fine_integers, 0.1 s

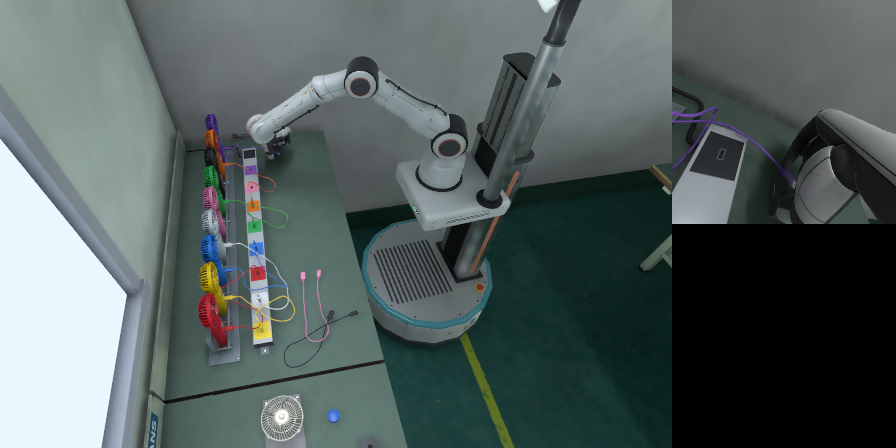R 623 -393 13, -4 -8 -100, -37 -93 9, 3, tips 24 49 155, 26 82 157, 9 63 93, -14 59 83, -31 58 75. Base. Camera 688 956 1137, -15 -62 -77, -97 25 -1
62258,-39279,1335,30045,-5725,-412,273,2448,4850,15460,2556,8203,15698,925,6305,9287,-1447,5922,8331,-3081,5821,7535,0,0,0

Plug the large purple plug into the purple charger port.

62258,-39191,1930,30053,-5722,-442,11,2519,5208,15334,2654,7917,15573,921,6257,9336,-1437,5883,8358,-2995,5765,7565,4,15,0
